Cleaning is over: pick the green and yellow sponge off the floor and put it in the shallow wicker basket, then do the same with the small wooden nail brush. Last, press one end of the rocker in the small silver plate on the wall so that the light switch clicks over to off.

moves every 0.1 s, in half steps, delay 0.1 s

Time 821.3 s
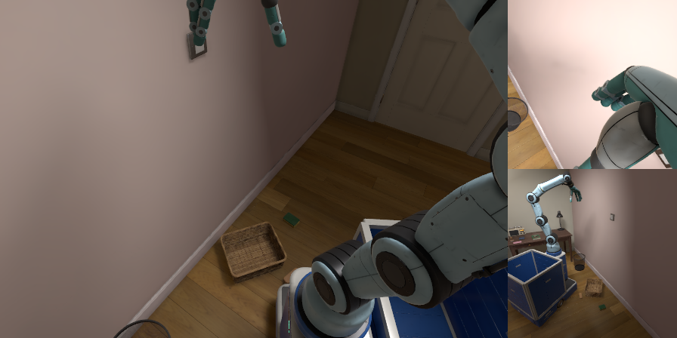C544 R495548375500600500400500506114t518487647i525624648m505625649r485625645l467623622e571539291

hold
R503512506t500503501i500496501m500496500r500496500l500497501
R508532515t500507501i500493501m500493500r500493500l500495503
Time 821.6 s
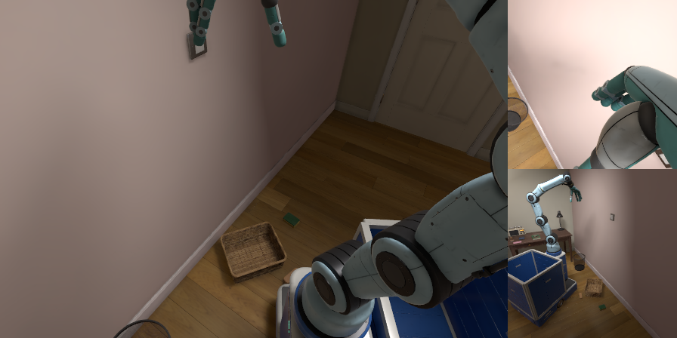C544 R496548375500600500400500506114t518488647i525623649m505624649r485624645l467622623e571539291

R514560530500502500500t500510501i500490501m500490500r500490500l500493504
R521584542500504500500t500511500i500490500m500489500r500490500l500494503
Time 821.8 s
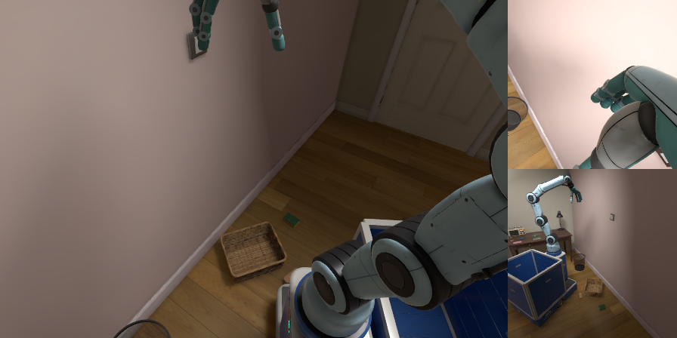C544 R497553377500600500400500506105t518494648i525616650m505618649r485618645l466618625e570540290

R524602553500508500500t500511500i500490500m500489500r500489500l501494503
R527612557502512501500t500510500i500490500m500489500r500489500l500495502
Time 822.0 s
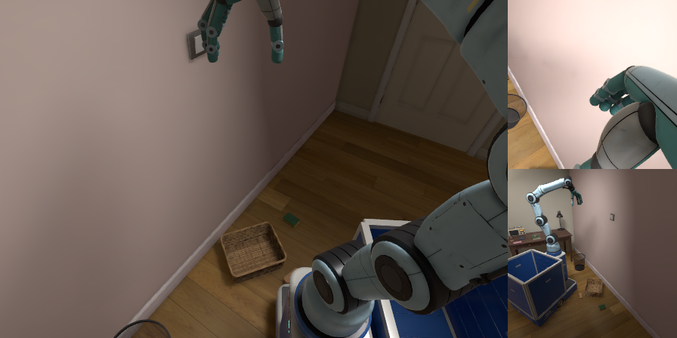C544 R499561382500600500400500508091t518501648i525610650m505611649r485611645l467612628e568540289

R529616558502516501500t500506500i500499500m500498500r500495500l500496502
R529618558502518501500t501518500i500492500m500495500r500496500l500495502
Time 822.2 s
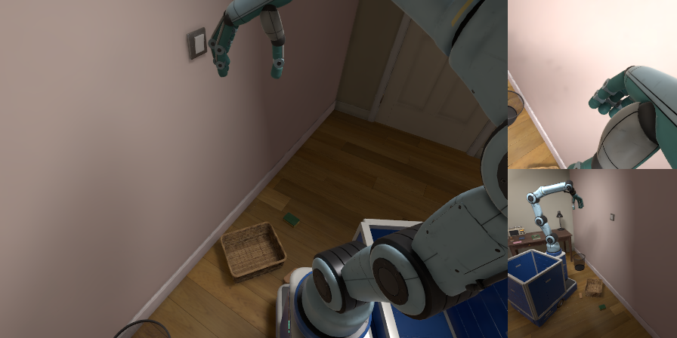C544 R501571387499600500401499513081t518506648i525605650m505606649r485605645l467610628e567540288

R528618559501522503500t500501500i500500499m500498500l500499500
R528616559501524503500i500498500l500498500
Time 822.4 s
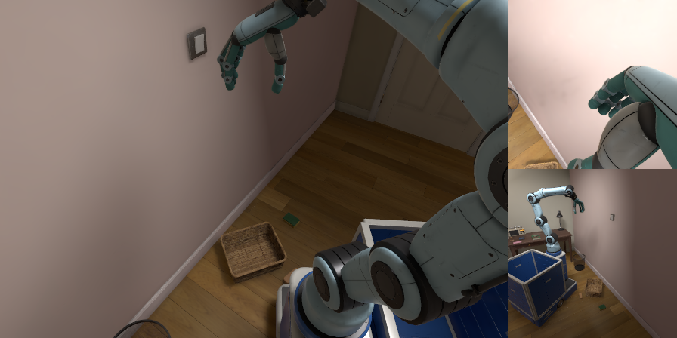C544 R503582392498600500402498519070t518515648i525602650m505604649r485604645l467607630e565541288

R528618559501526503500
R528618559502530501500t500497500l499502499
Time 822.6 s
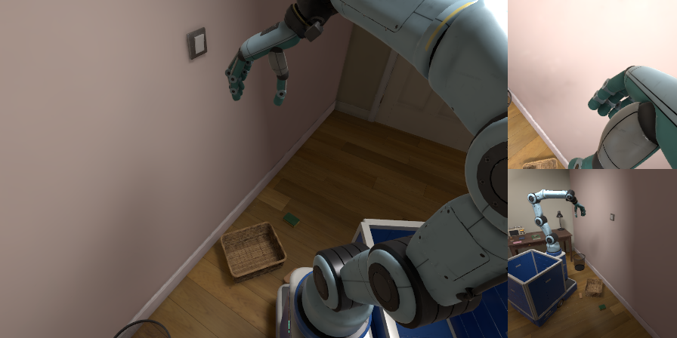C544 R506592398497600499404497526077t518509648i525604650m505604649r485604645l468603631e563541288

R529618558502532501500
R529616558502534501500
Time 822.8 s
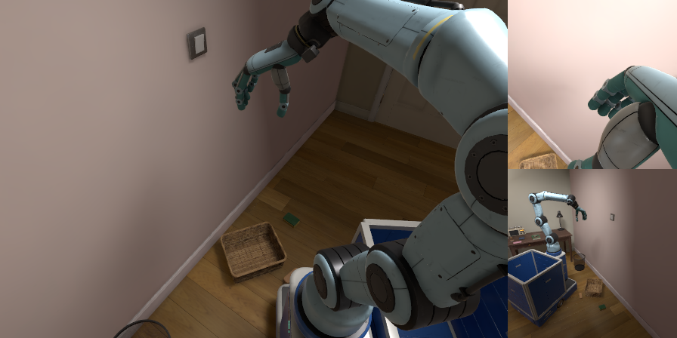C544 R508603403496600500407497535078t518508648i525604650m505604649r485604645l468603631e561541290

R528618559502536501500
R526616559501538503500
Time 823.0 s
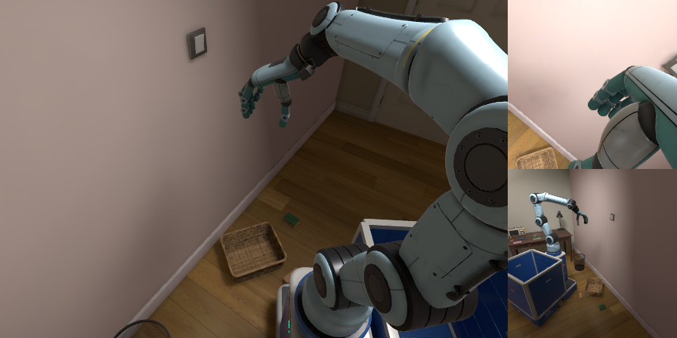C544 R511613408496600500411496545078t518508648i525603650m505604649r485604645l468603631e560541292

R526618559499540502500
R526618559500540500500
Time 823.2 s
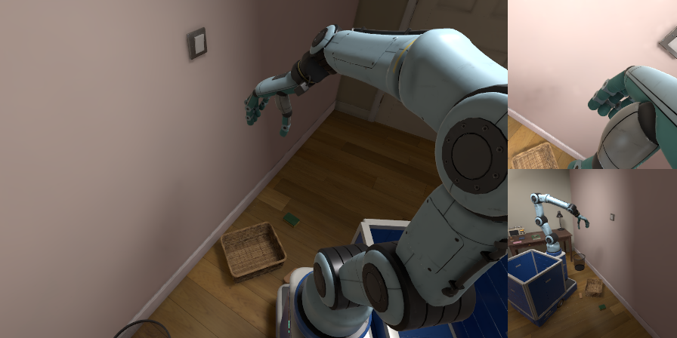C544 R513623413495600500417496555078t518508648i525603650m505604649r485604645l468603631e559541296

R525618560498542499500
R525616560499542497500
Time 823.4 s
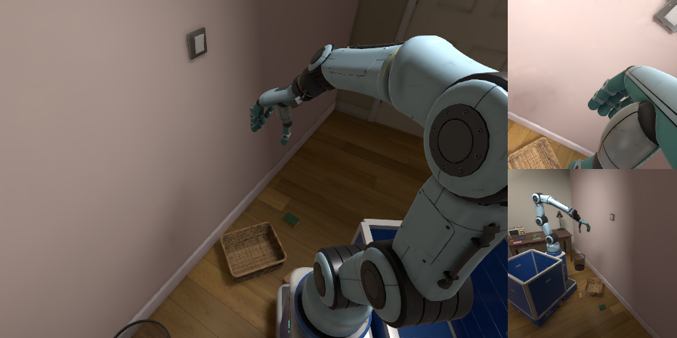C544 R516634418495600499424496565078t518508648i525603650m505604649r485604645l468603631e558541301

R525618560499544497500
R525618560497544496500
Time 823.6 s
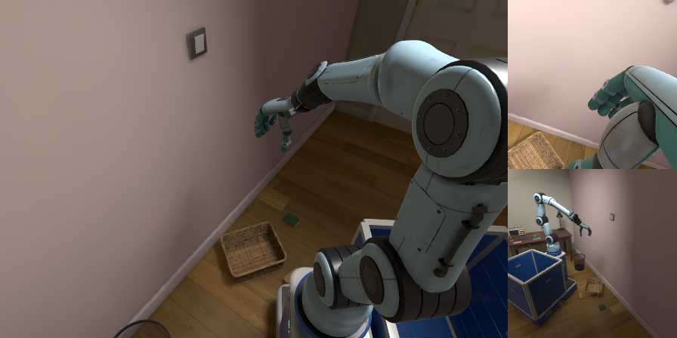C544 R518644424495600499434498575078t518508648i525603650m505604649r485604645l468603631e557540307

R526618559498544495500
R523618559497544494500
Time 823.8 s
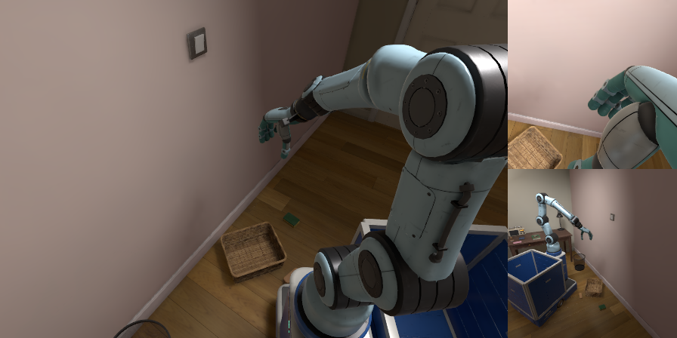C544 R520655429496600498444500583078t518508648i525603650m505604649r485604645l468603631e556541316

R523618559497544492500
R523618559497544492500
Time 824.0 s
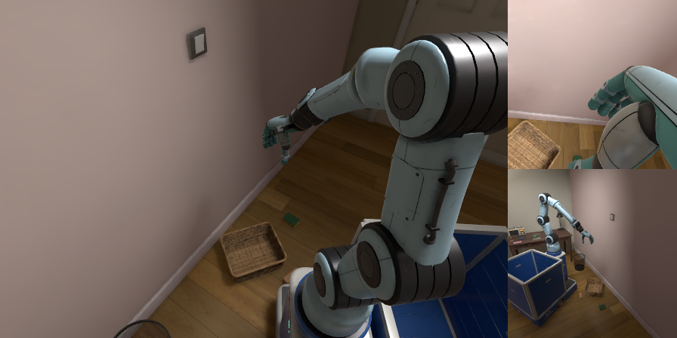C544 R523665434498600497456502590078t518508648i525603650m505604649r485604645l468603631e555541325

R523618559499544493500
R523618559500542491500
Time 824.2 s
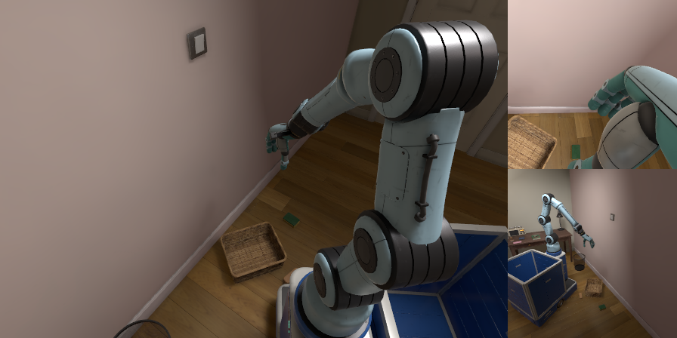C544 R525676439499600495468504595078t518508648i525603650m505604649r485604645l468603631e553542336

R524620558502540492500
R524620558502540492500
